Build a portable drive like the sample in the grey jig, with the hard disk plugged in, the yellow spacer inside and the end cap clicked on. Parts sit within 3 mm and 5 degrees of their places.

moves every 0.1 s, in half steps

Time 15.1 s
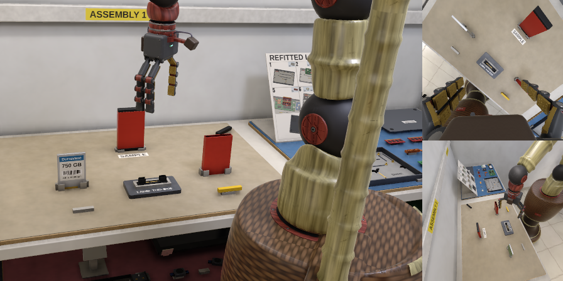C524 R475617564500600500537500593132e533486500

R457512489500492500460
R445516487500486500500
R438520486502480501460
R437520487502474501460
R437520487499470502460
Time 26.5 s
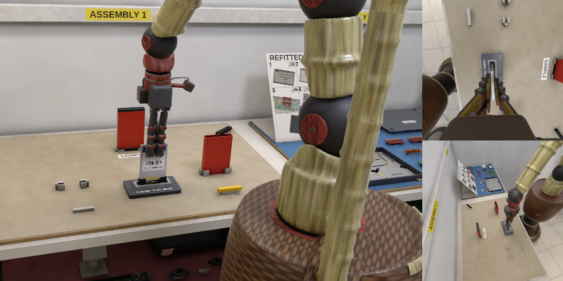C524 R474646561499600500463499593006e523497511

hold
R501502498
R501508498
R501512498
R501512498
R503512497
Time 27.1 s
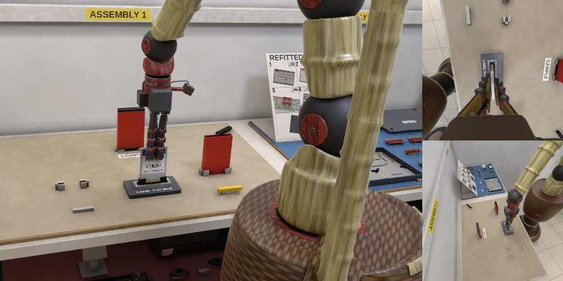C524 R474648561499600500463499593006e522499512

R504516495
R504522495
R504528495
R504530495
hold
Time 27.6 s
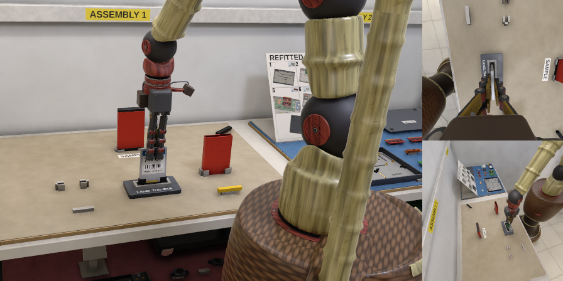C524 R474649561498600501463499593007e521499513

hold
hold
R504510495
R503494497
R504490498
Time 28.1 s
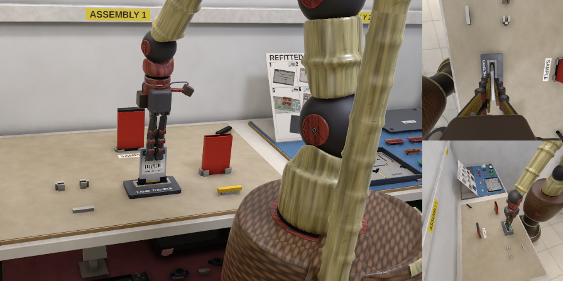C524 R474649561499600500463499593006e521499512

R504488498
hold
R503490497
R503494497
hold
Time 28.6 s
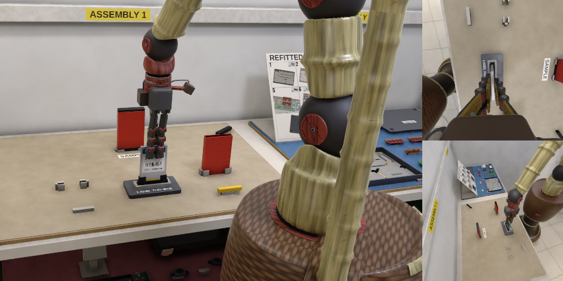C524 R474648561498600500463499593006e522498512

hold
R501500498
R501506498501500498510
hold
hold
hold
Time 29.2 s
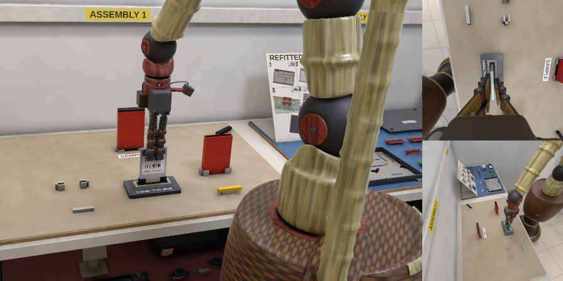C524 R474649561499600501463499593012e522499512

hold
hold
hold
hold
R503482497
R503464497500500500514
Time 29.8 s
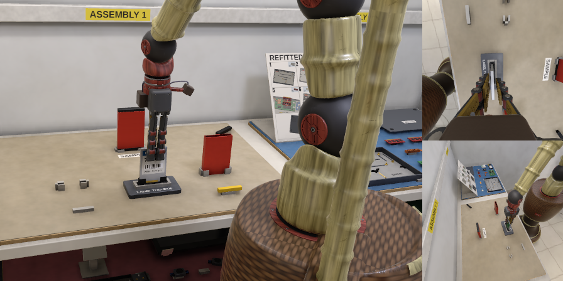C524 R474648561499600501463499593016e522498511

R501446498
R504436498
R516432509
R534432522
R558440540
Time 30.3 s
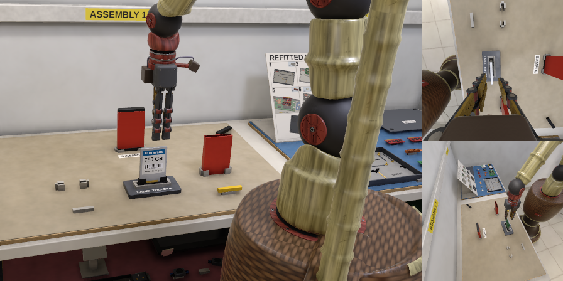C524 R478632564499600501463499593030e530491505

R575452551
R583462556
R586468559
R588478560
R586492559501502498500
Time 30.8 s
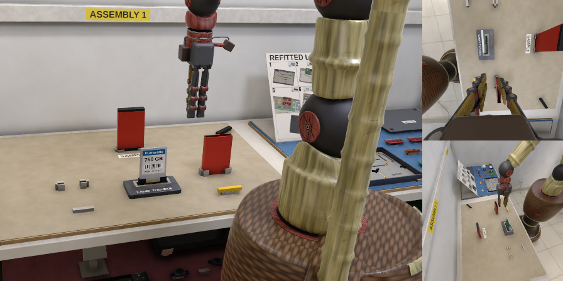C524 R500622579498600500463499593030e541488507

R580516554
R570536548500500497500
R549552532
R528558516
R513552503
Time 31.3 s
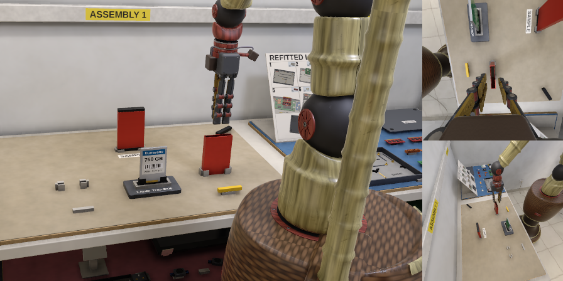C524 R515632591499600499464500593030e544493518

R504538498
R503522497
R503510497
hold
hold
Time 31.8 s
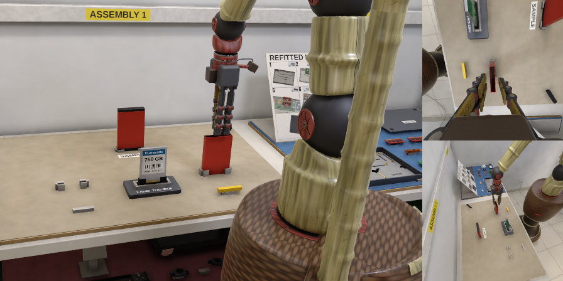C524 R516639591500600500464500593030e543495521

hold
R501508498500500500496
R501522498
R503536497
R501540498
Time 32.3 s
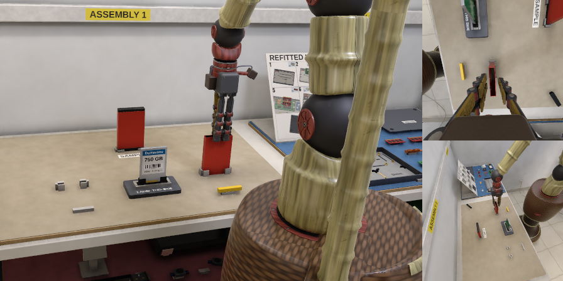C524 R516645591500600500464500593027e542498524

R503532497
R501518498502500501484
R501508496
R501504496
hold
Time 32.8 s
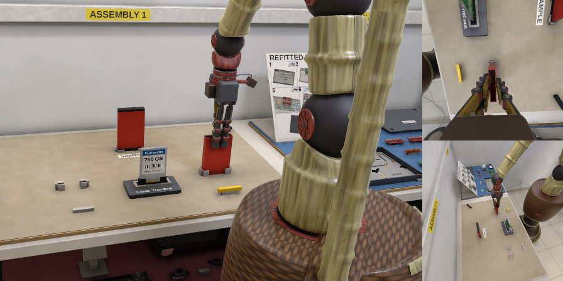C524 R516649591499600500464499593016e541500527

hold
hold
R501486498
R501470498
R500450497
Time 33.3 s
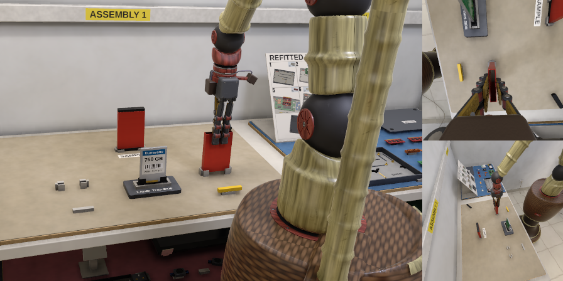C524 R516646591499600500464499593016e542499525

R498438493
R489426488
R477420480
R463418473
R451424462
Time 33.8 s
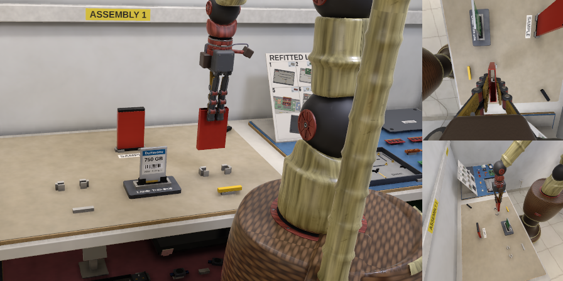C524 R510626587499600501464499593016e543491514

R442432457500500500500
R436444452
R428454448
R425464446
R424474444
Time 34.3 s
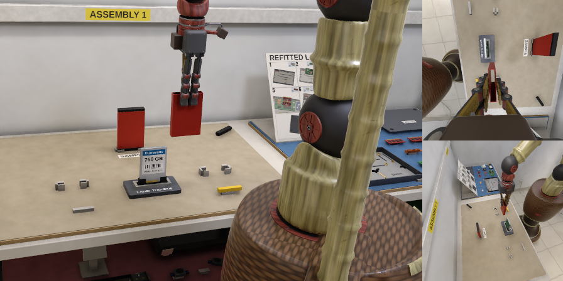C524 R491614573500600501464499593016e541485502

R424482444
R431492448
R443502456
R459512467
R473518479
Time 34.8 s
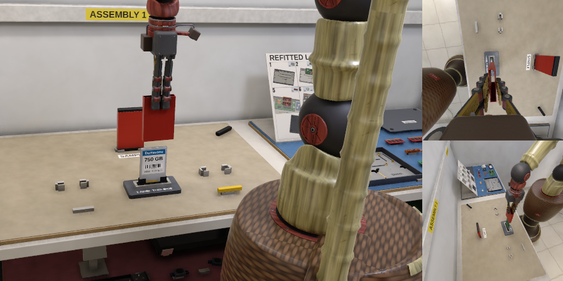C524 R475614562500600501464499593016e535485498

R488520490
R498514496
hold
R501498498
hold
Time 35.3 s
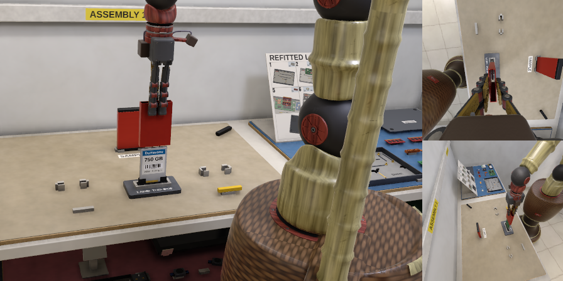C524 R474617561499600500464499593016e533486499

hold
R500500497
R500504497
R501514496499500502500
R503526497
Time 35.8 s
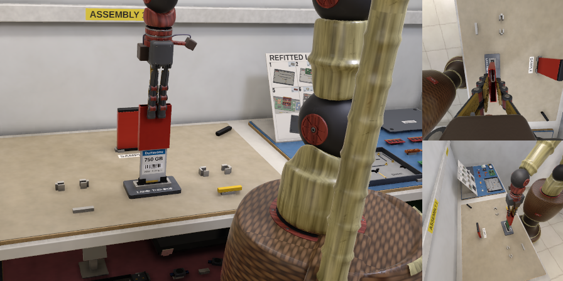C524 R474620561499600500464500593016e533487500

R503538500
R501548498
R503554497
R503552497
R503542497
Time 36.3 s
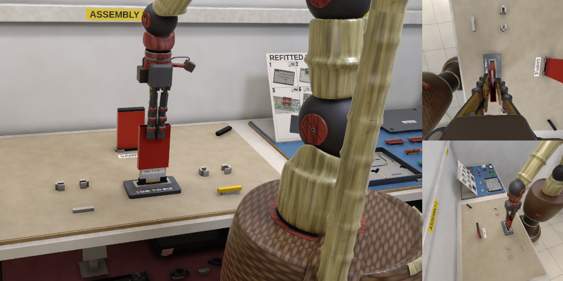C524 R474635561499600499464500593016e528492506

R503534497
R501520498
R501510498
R500502497
hold
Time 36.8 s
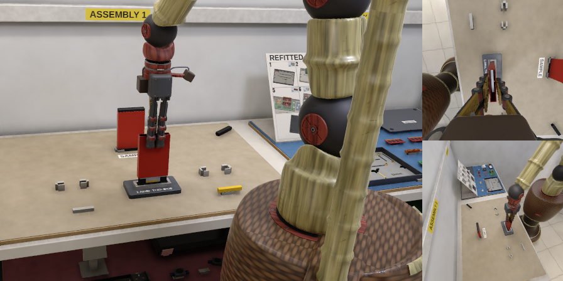C524 R474639561499600500464500593016e525495508

hold
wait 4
R501498498
R501500498
R501502498
R501504498
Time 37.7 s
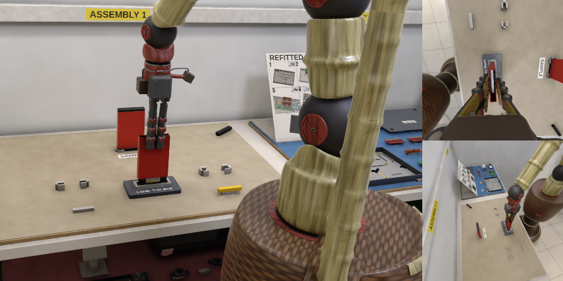C524 R474640561499600500464500593016e525495508

R503504497
R503502497
hold
hold
hold
R501504498
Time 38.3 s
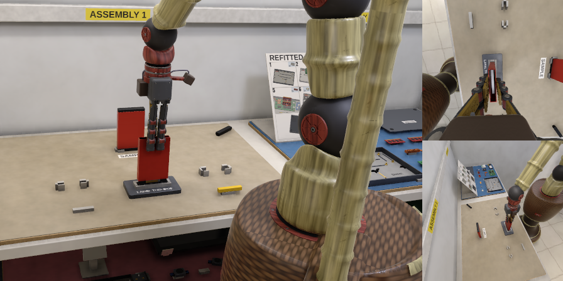C524 R474642561499600500464500593016e525495509

R501510498
R501510498
R501506498501500498510
hold
hold
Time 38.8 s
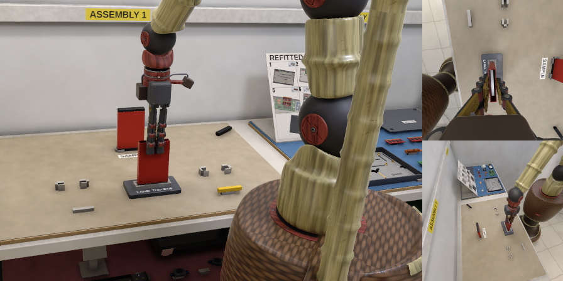C524 R474644561499600500464499593016e523497510

hold
R501498498500500500500
hold
hold
hold
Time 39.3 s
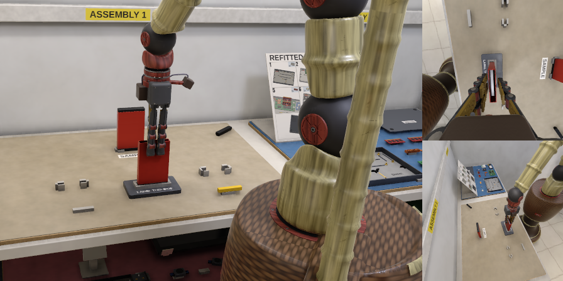C524 R474644561499600500464500593026e523497510

R503482497
R503466497
R501448498
R504436498
R515424497
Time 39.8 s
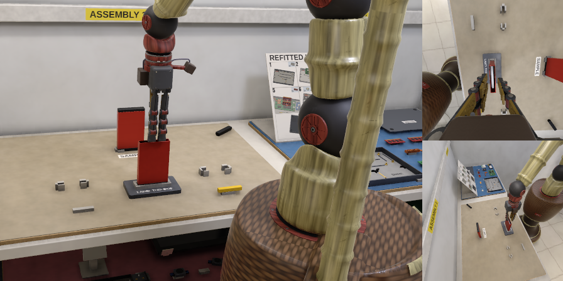C524 R475632561499600500464499593026e527492506

R534418498
R559426499
R582442500
R595468500
R601490500
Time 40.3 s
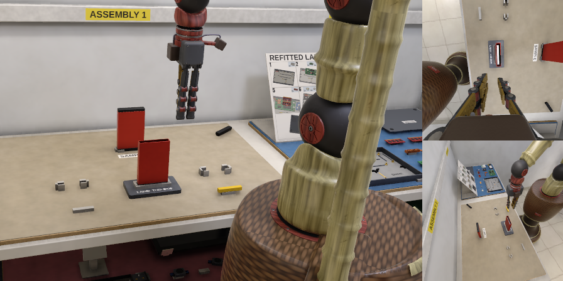C524 R494618562498600501464499593026e542484495

R601516500
R598536500
R588556499
R578570499
R565582498
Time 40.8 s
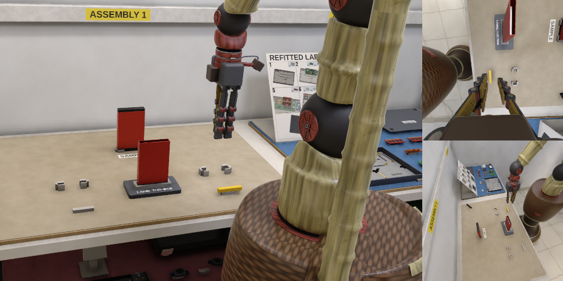C524 R518632562499600500464499593026e549485497

R551590499
R537594497e484536568
R527592497e479538567
R517580496e480538562
R510568495
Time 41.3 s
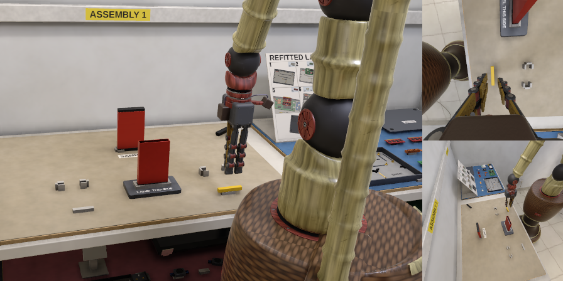C524 R525655563499600500464500593026e545494514

R505552497
R504538495
R503520497
R501508498
hold
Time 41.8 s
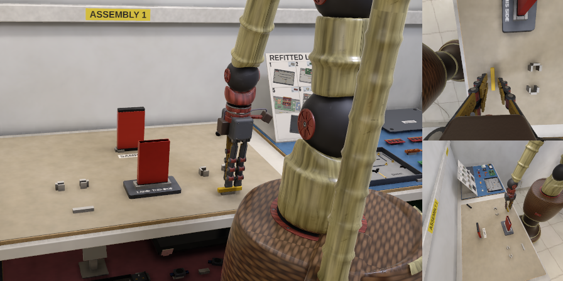C524 R526663562499600500464500593026e543499520

hold
hold
R501508498500500500495
R503520500
R503520500
R501510498
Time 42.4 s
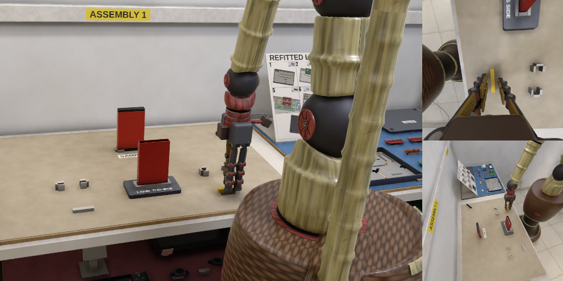C524 R526667563500600500464500593025e542502523

hold
hold
hold
R501498498500500500488
hold
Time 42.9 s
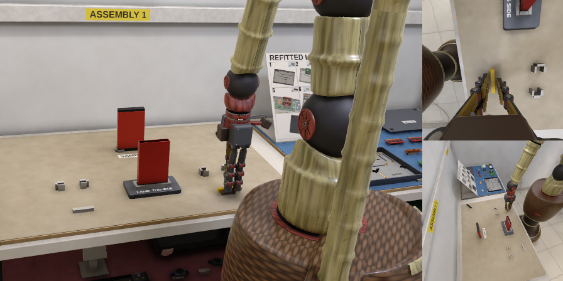C524 R526668563500600500464500593018e542502524

hold
hold
hold
R500496497502500501497
hold
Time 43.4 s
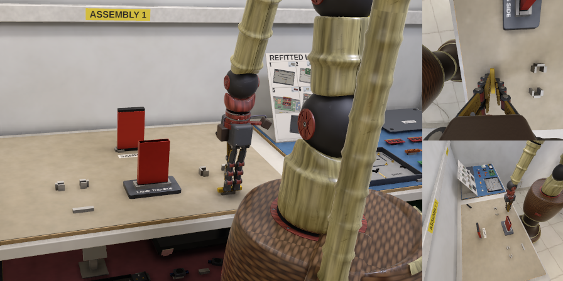C524 R526668563499600500464499593011e542502523

hold
R501484498
R501468498
R498450499
R494440498
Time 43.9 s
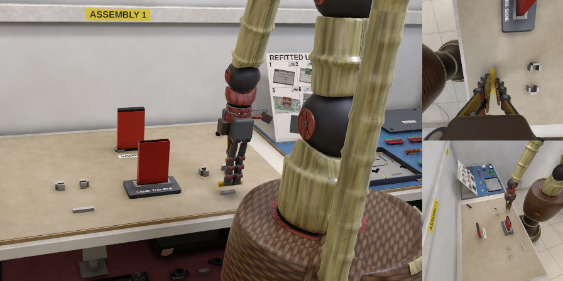C524 R526662563499600501464499593011e543498519

R483428498
R470420498
R453420496
R439424497498500499500
R426432500
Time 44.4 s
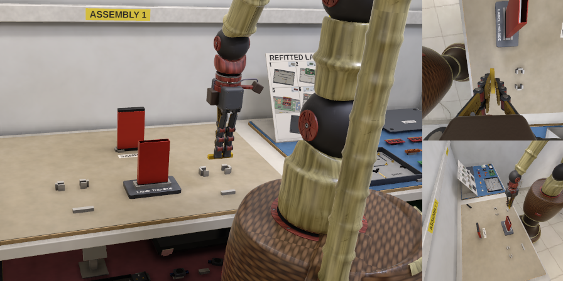C524 R515642562500600501464499593011e544489505

R419442499500500500500
R413452496
R410460496
R406468498
R405476497
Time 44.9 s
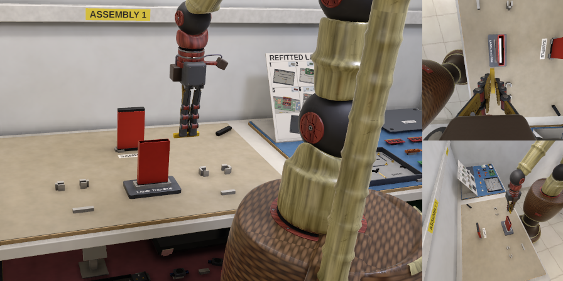C524 R492630562500600501464499593011e537487502

R413488496
R429500497
R452514498
R474522499
R491522498
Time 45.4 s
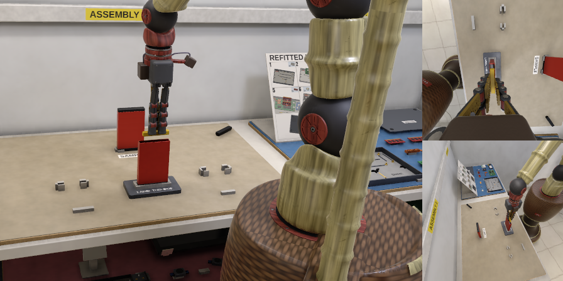C524 R475632562500600501464499593011e528491505

R500514497
hold
hold
R501498498
hold
hold
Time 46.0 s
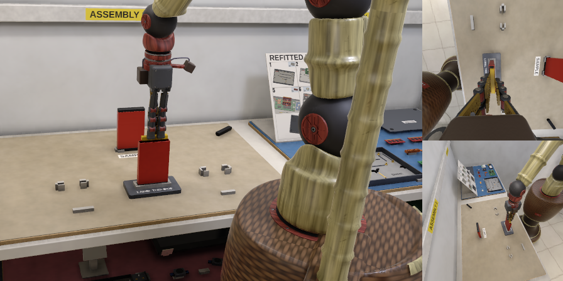C524 R474634562499600501464499593011e527492506

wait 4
R501498496
R500498494
R501502496
R501504498
R501506498
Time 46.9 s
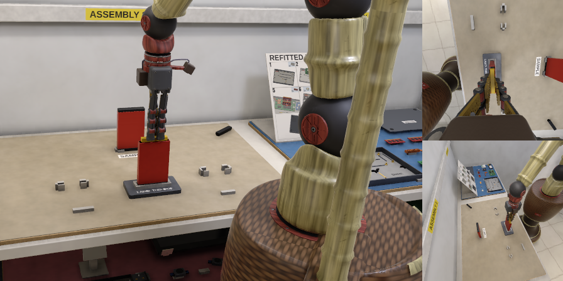C524 R474635561499600501464499593011e527492506

R501504498
hold
hold
hold
R501498498500500500505
hold
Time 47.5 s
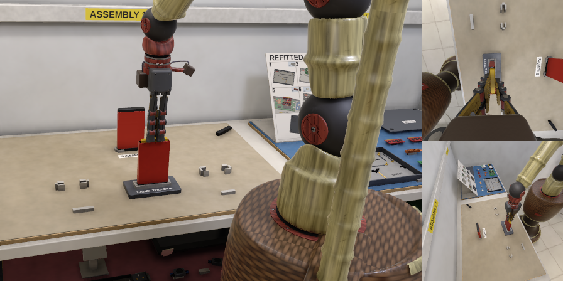C524 R474636561500600501464499593011e526493507

hold
hold
hold
hold
hold
hold
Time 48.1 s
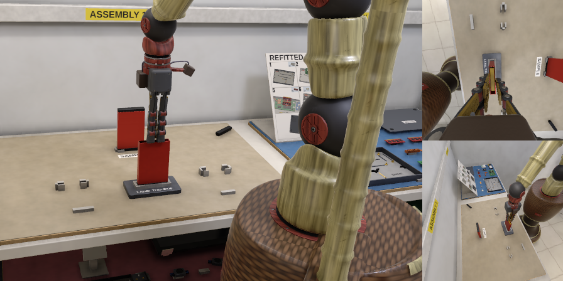C524 R474636561500600501464499593016e526493507

R503482500
R505468504500500500514
R514464523
R524470545500498500500
R535484567500494500500
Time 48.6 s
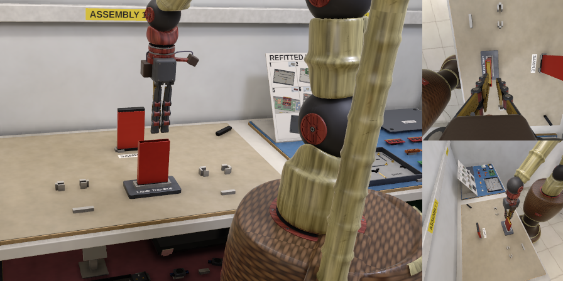C524 R477630566500600501463499593021e529491507

R540496582500492500500
R545508589500490500500
R545512595501486498500
R548516594501484498500
R548518592503482500500
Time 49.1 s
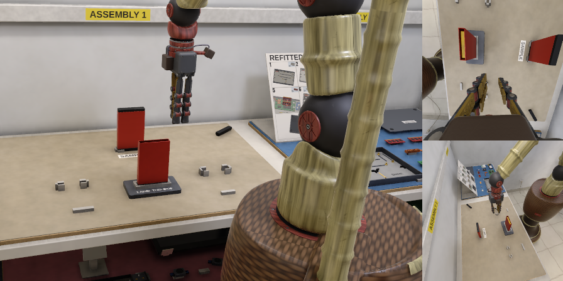C524 R488632591500600499453500588030e531497521

R548522592503480500500
R548524592503478500500
R546526593503478500500
R545528592503478500500
R545530592503478500500
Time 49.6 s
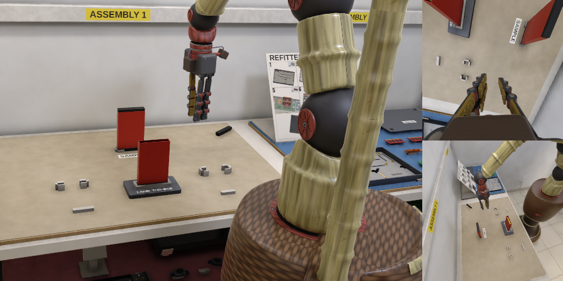C524 R501640617499600500436500577030e534509539

R546530590503478500500
R546532590503478500500
R545532589502480501500
R545536589502482501500
R545536589503484500500
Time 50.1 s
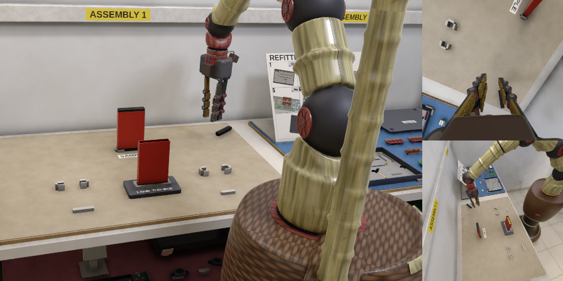C524 R513650643499600499423500564030e539526556

R543538585503486500500
R540536579503490500500
R533534569503494500500
R527530555503496500500
R520528535
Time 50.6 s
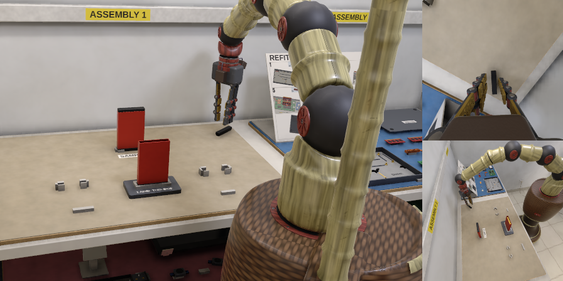C524 R523660664499600499418500557030e543547570

R511524520
R505516507
R500504500
R500498497
R501498496
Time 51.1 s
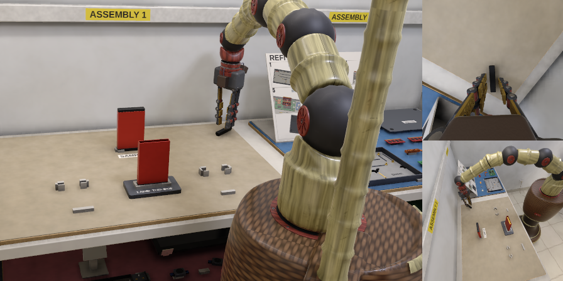C524 R524665667499600500417499556030e543552572

hold
hold
R501500498501500498496
R503506500
R503514497
